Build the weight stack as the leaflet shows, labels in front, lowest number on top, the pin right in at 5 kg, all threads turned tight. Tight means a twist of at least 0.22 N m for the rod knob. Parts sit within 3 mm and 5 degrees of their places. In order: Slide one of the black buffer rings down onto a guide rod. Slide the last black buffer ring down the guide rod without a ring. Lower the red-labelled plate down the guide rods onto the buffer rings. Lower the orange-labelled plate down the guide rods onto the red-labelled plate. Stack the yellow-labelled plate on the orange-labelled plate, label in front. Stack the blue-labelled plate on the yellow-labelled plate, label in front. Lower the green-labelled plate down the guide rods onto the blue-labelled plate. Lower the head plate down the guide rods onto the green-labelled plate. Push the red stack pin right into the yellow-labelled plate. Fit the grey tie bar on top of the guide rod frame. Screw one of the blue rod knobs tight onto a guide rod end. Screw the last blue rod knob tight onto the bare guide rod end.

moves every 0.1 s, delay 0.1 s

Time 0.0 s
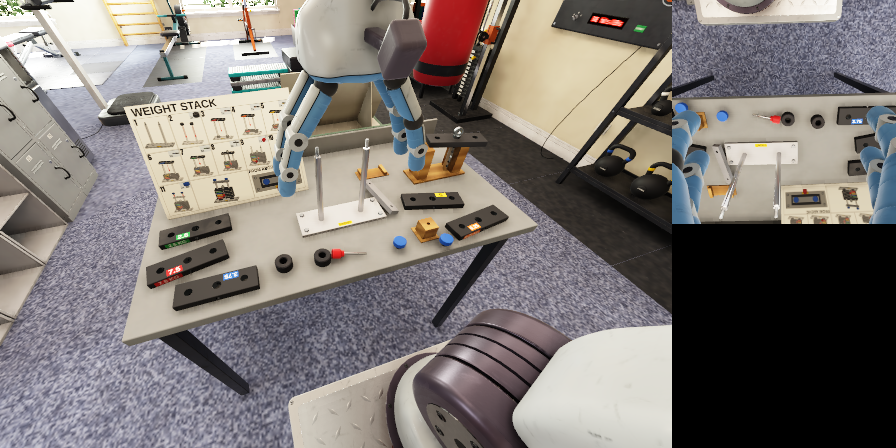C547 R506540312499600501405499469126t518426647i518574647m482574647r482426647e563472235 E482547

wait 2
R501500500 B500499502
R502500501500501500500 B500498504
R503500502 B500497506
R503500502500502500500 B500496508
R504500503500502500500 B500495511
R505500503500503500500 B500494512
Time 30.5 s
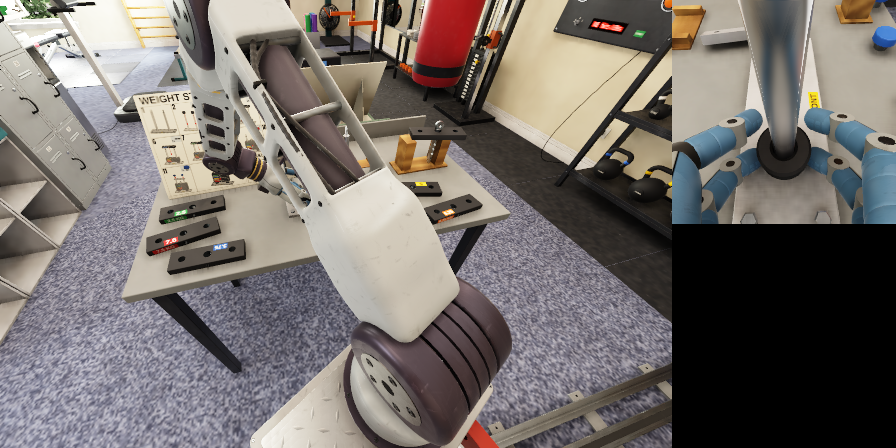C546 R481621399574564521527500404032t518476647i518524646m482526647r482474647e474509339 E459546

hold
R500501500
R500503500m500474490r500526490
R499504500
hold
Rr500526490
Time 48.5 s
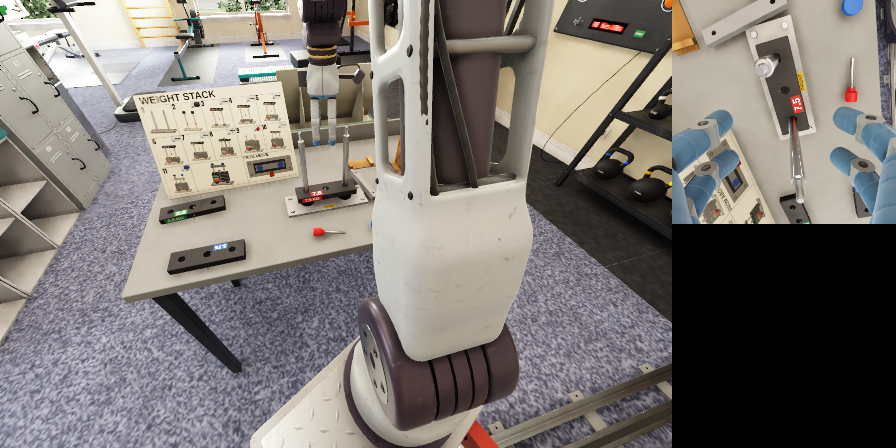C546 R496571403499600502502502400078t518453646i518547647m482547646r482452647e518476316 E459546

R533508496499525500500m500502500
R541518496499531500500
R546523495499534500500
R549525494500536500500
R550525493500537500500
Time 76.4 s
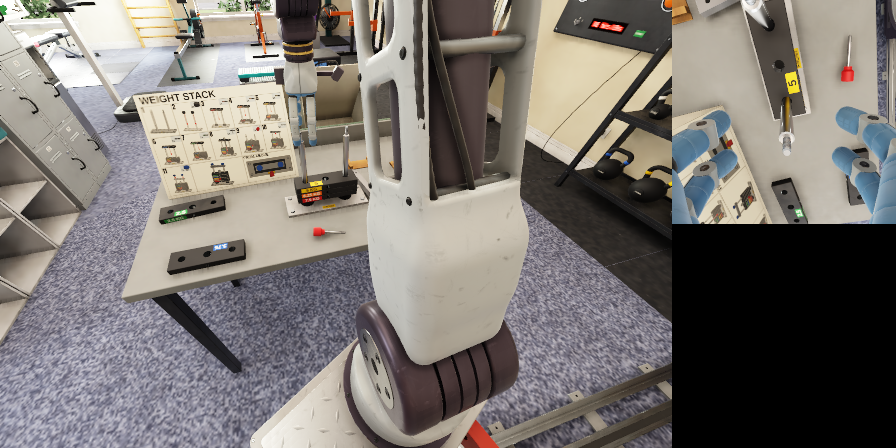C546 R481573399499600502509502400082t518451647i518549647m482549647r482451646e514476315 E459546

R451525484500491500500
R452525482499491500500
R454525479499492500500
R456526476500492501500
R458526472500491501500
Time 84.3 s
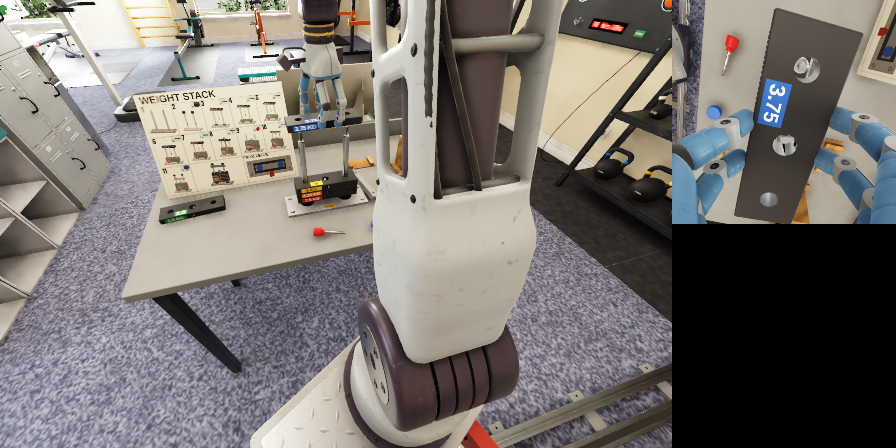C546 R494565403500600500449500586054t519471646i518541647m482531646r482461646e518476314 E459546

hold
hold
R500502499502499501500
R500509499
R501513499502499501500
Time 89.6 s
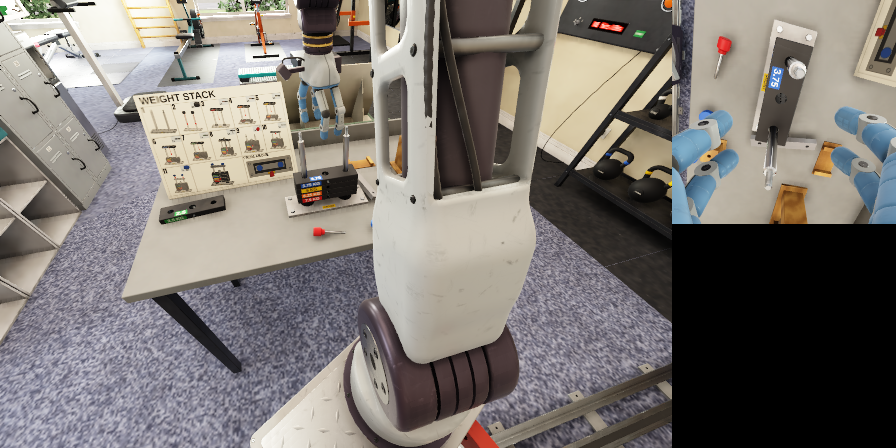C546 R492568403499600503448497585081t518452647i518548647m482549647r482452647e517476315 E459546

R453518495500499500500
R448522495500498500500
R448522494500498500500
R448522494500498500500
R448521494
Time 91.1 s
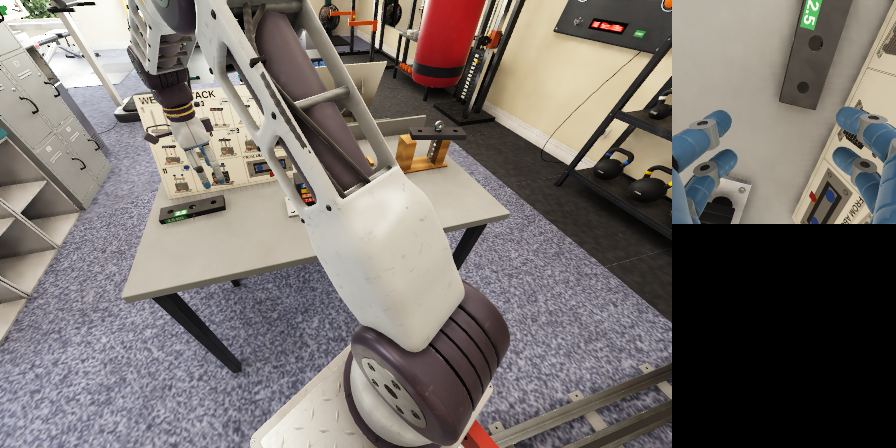C546 R413599393501600501441500581082t518451647i518549647m482549647r482451647e474501330 E459546

R457523495500499500500
R467521496
R481523498500499501500
R493525500
R499526500
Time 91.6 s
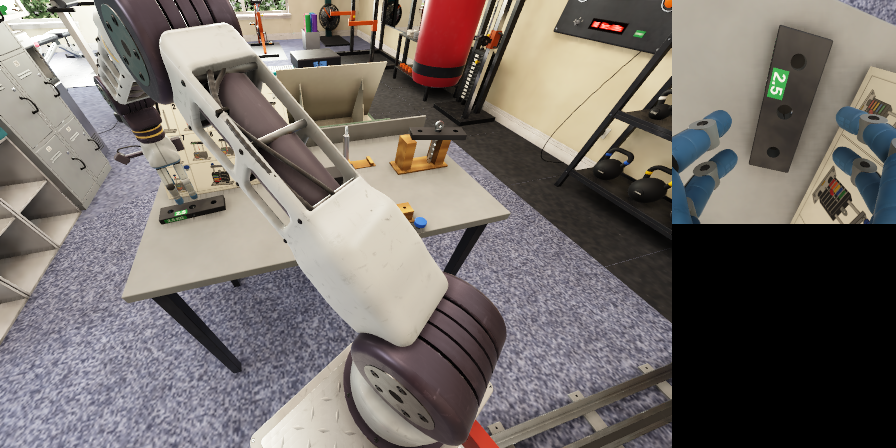C546 R394611391501600500440500580082t518451647i518549647m482549647r482451647e461516333 E459546

R500523500
R500514500
R500505500
hold
hold
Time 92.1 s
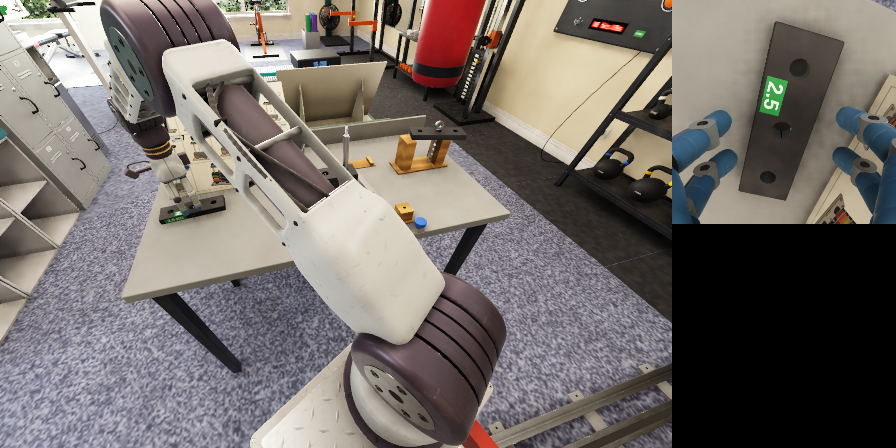C546 R393620391500600500440500580082t518451647i518549647m482549647r482451647e459520334 E459546

R502508500500499500500
R503516500
R503520500
R501517500
R500511500
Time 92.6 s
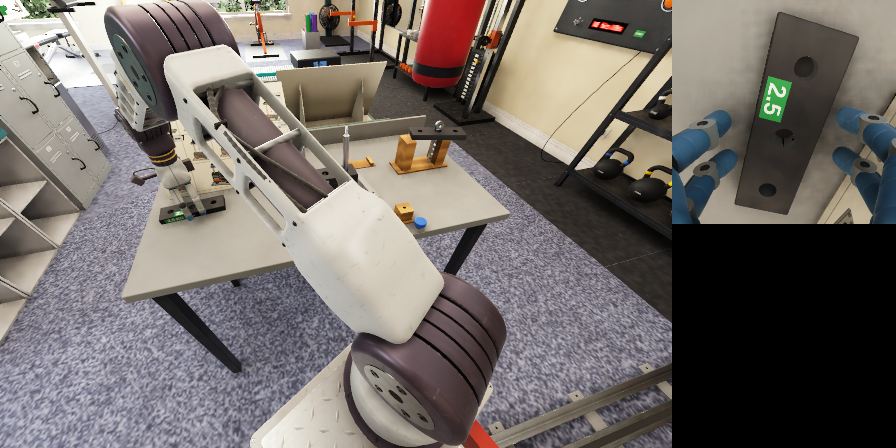C546 R394626391500600500439500579082t518451647i518549647m482549647r482451647e458521335 E459546

hold
hold
Rt501502500i500499500m500499500r500501500
Rt501506500i500495500m500496500r500505500
Rt500505500
Ri500495500m500496500r500505500
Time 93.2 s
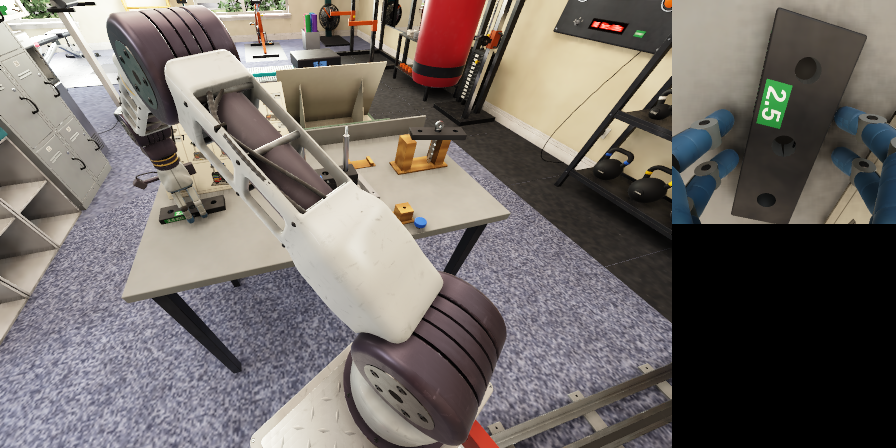C546 R394628391500600500439500579076t519455647i518547647m482547647r482454647e458523336 E459546

Ri500495500m500495500r500505500
Rt500502500i500495500r500505500
Rt500504500i500500499m500495500r500500499
Rt500505500i500501500m500495500r500499500
Rt500505500m500495500
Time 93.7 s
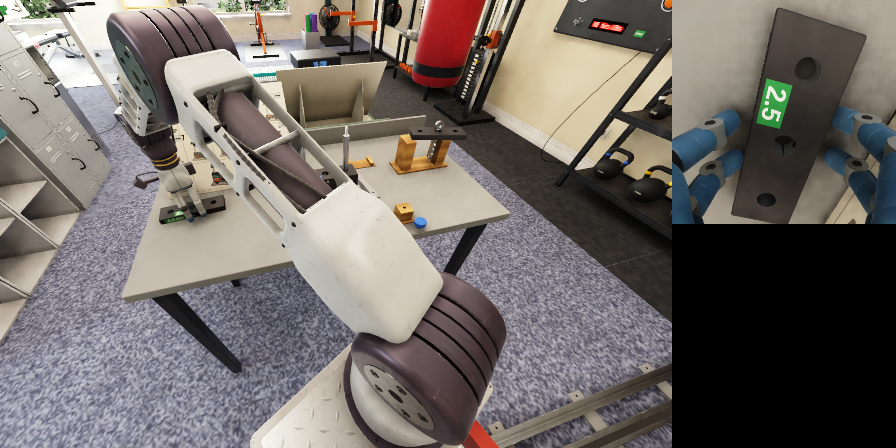C546 R394628391500600500439500579069t518459647i518544646m482541647r482457646e458523336 E459546

Rt500505500m500495500
Rt500505500m500495500
Rt500505500m500495500
Rt500505500m500495500
Rt500505500m500495500
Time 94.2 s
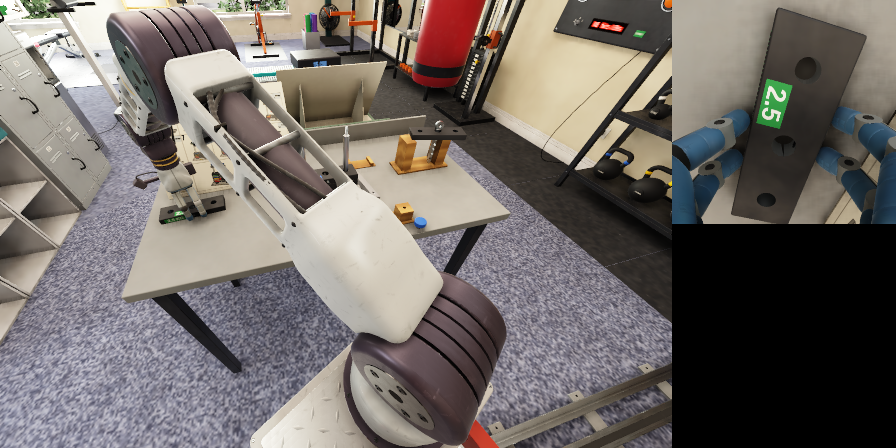C546 R394628391500600500439500579062t518467647i518545647m482534647r482456647e458523336 E459546

Rt500505500m500495500
Rt500502499i500498500m500498499r500502500
Rt500505498i500492499m500492498r500508499
Rt500509498i500487499m500487497r500513499
Rt500510498i500486499m500485497r500514499
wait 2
Rt500518495i500475496m500475493r500525496
R500498500t500528489i500460488m500461483r500540488
R501488501t500532487i500454485m500456479r500546484
R503475502
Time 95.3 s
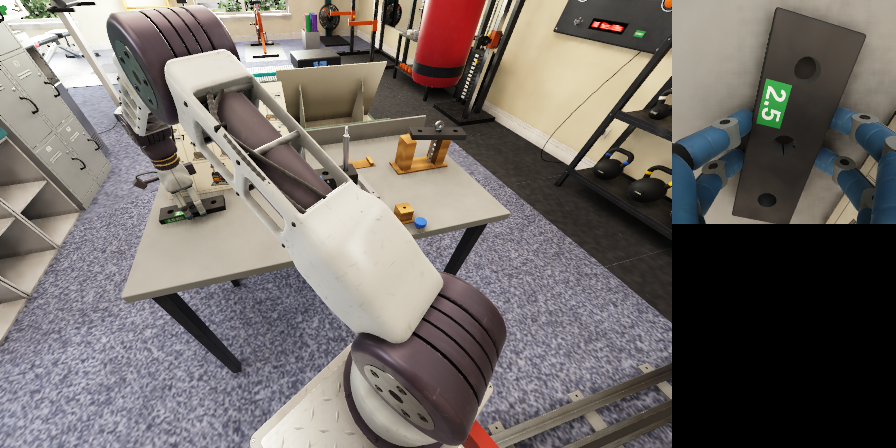C546 R394628391500600500439500580054t518471646i518541646m482530646r482460647e458523336 E459546

R509464505m500456479
R517458508
R529460514500501500500
R538463518500502500500
R543467521
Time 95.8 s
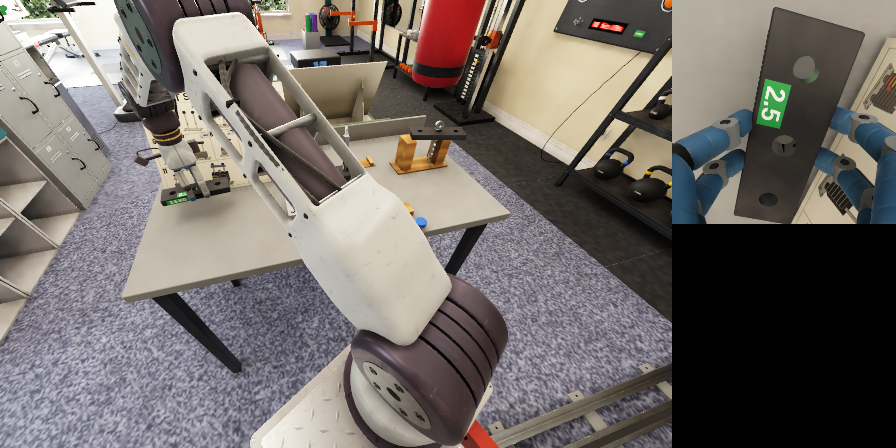C546 R403612395500600500440500580054t518471646i518541646m482530646r482461647e465513335 E459546

R544466521500502500500
R544465520
R544465519500501499500
R545466517500501499500
R546466515500502500500
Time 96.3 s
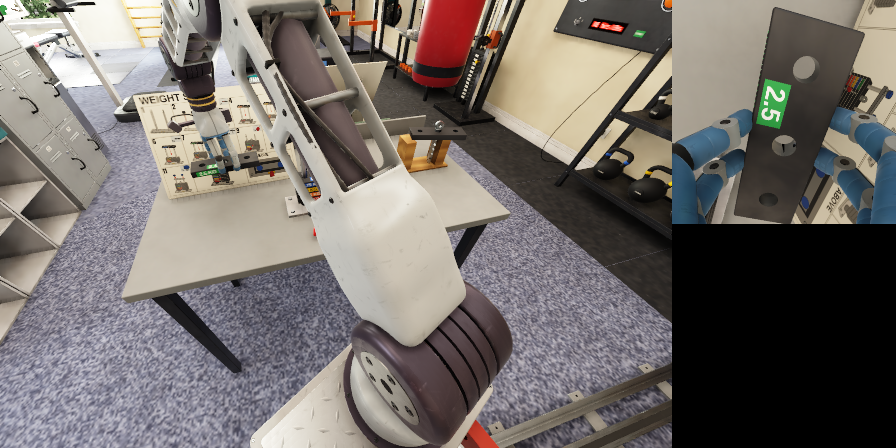C546 R426596406500600500442500581054t518471646i518541646m482530646r482461647e480502336 E459546

R547465511500502500500
R547465507500502499500
R547465503
R548465501500502500500
R548465497
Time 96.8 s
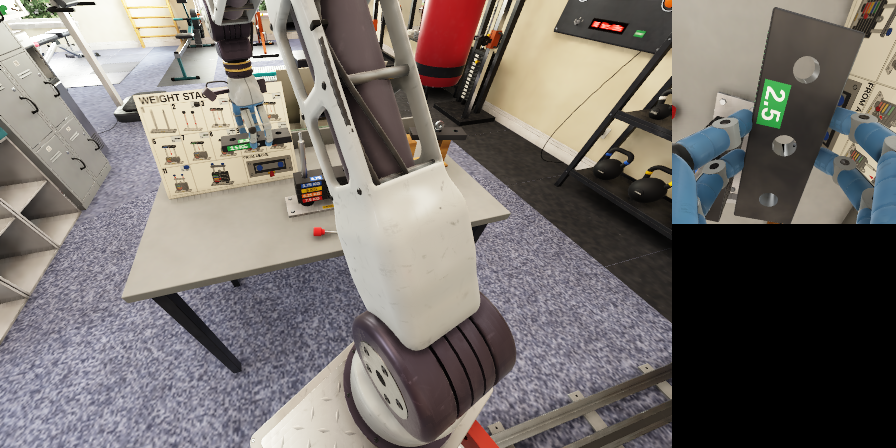C546 R451580410500600500444500583054t518471646i518541646m482530646r482461647e494491332 E459546

R548465494500502500500
R547466491
R548467490500501499500
R548468489500501499500
R548469489500502499500
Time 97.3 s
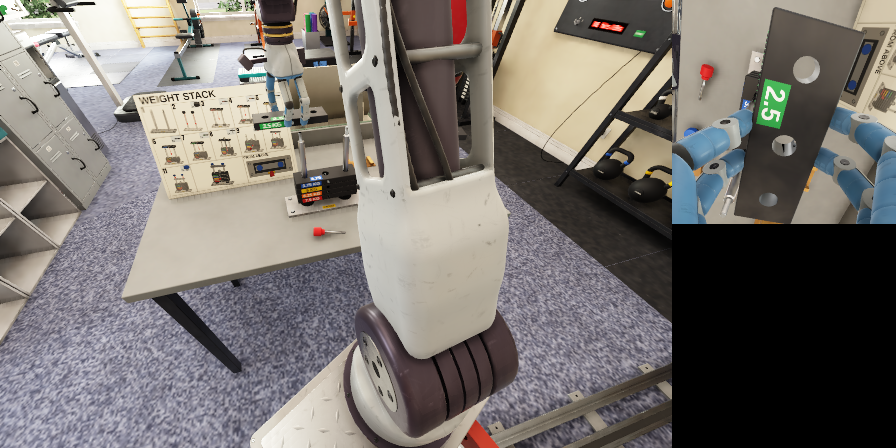C546 R476564407500600501446499584054t518471646i518541646m482530646r482461647e509481322 E459546

R543475491500502500500
R536483492499502500500
R522498495
R511512497
R502520499
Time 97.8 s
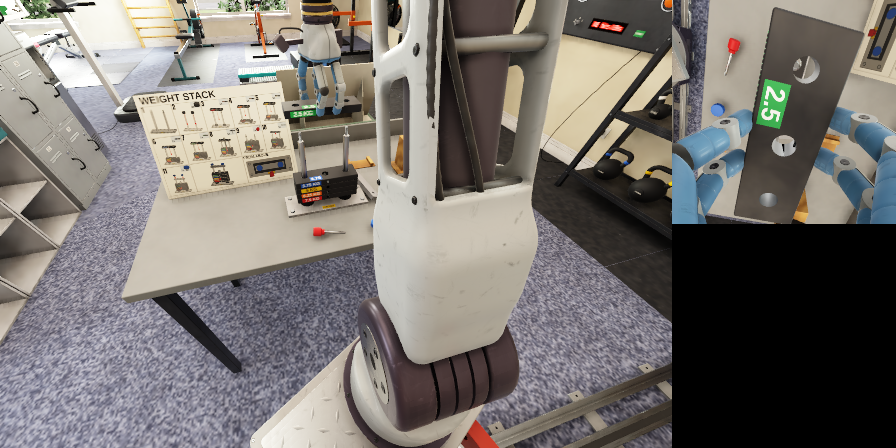C546 R494558403500600500449500586054t518471646i518541646m482530646r482461647e518475314 E459546

R501518499
R500509500
hold
hold
hold
hold
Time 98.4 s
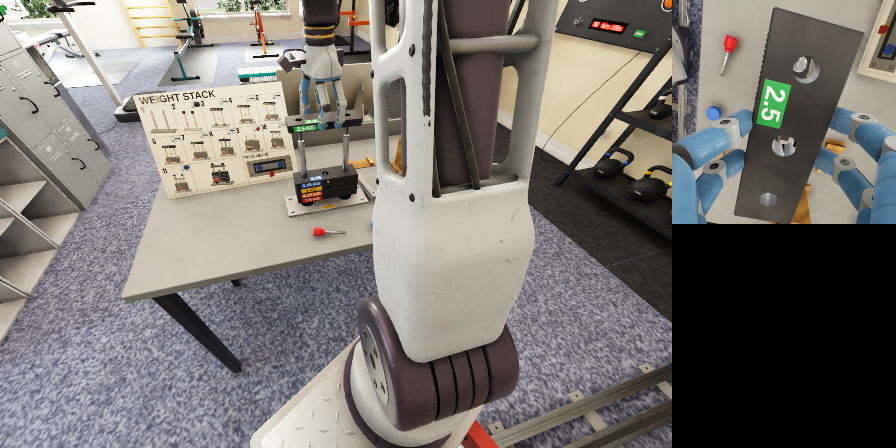C546 R494566403500600500449500586054t518471646i518541646m482530646r482461647e518476315 E459546

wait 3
R500503499501500499500
R500510499
R500514499501499500500
R500513500
R500510500
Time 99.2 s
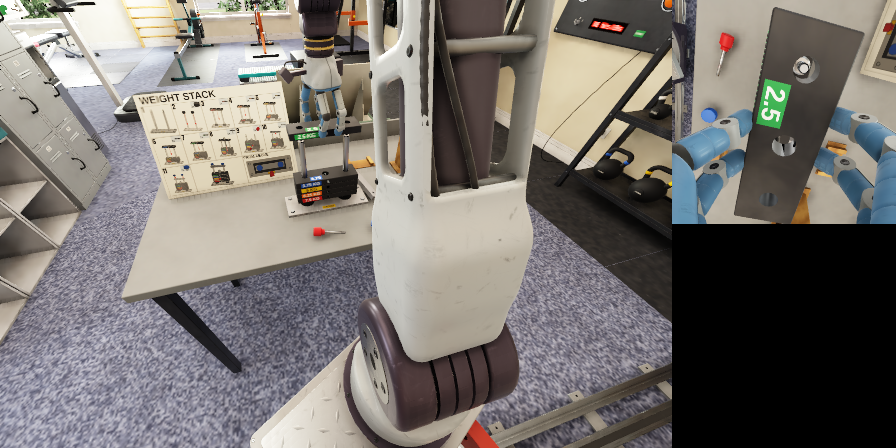C546 R494571403500600501448499586054t518471646i518541646m482530646r482461647e517476316 E459546

R500508500
R500507499
R500511499
R500520500
R500529500
